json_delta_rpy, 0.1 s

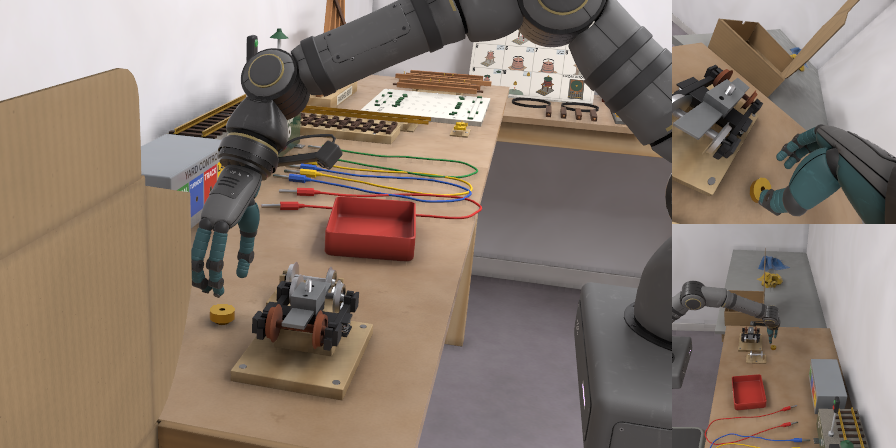R 555 122 57, 0 -1 -100, 26 97 -1, 38, tips 12 14 104, 18 64 106, 3 65 105. Base. Camera 274 865 404, 21 -92 -34, -97 -23 5

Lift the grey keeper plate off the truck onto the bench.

{"arm": {"position": {"x": -10.5, "y": 4.4, "z": 8.1}, "rotation": {"roll": 0.0, "pitch": 0.0, "yaw": -8.3}, "grip": 0.48}}
